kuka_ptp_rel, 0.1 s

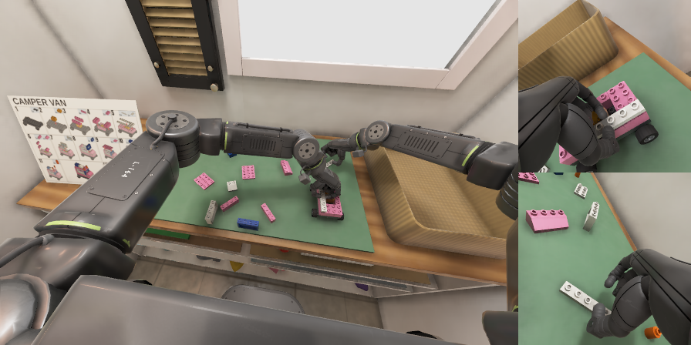R joints 92 41 -115 74 125 -35 -29, 612 -187 47, -10 10 -99, 71 70 0, 14, tips 14 20 90, 14 57 91, 6 36 62, -8 34 55, -18 33 50. L joints 85 8 -101 84 106 -45 -16, 429 -146 66, -19 0 -98, -5 100 1, 5, tips 14 -26 91, 15 -50 92, 5 -37 53, -8 -35 47, -18 -35 43. Torso joints 674. Base. Head 8 51. Camera 129 10 538, 62 9 -78, 15 -99 0

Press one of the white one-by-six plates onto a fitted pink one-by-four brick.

R: GRIP(13.4)
R: SET_thumb({thumb_x -0.2, thumb_y -1.7, thumb_z -0.3})
L: GRIP(0.0)
